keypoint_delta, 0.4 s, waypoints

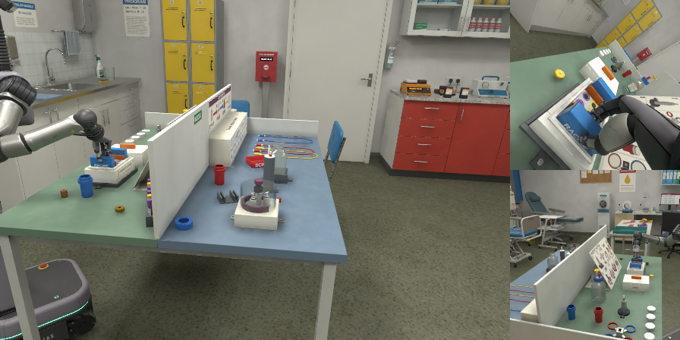R -579 457 1324, 1 100 -1, 10 1 100, 20, tips 12 22 104, 20 54 105, 5 54 105, -8 36 47. Base. Camera 560, 1 34 94, 100 -3 0

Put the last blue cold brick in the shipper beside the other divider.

R500498500499500492500500507t500495500i500505500m500505500r500500500 B500500500
